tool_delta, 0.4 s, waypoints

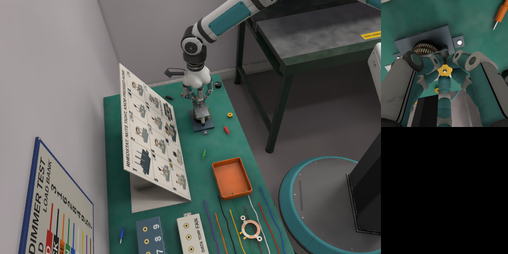R -31 792 767, -1 100 0, 85 1 53, 17, tips 0 -16 147, 16 -5 148, 10 14 148, -10 13 147, -15 -6 147. Camera 884, -6 78 62, 100 7 0

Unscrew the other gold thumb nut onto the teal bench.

R500501502499499408483t500511493i483504490m490487490r511487490l516506490
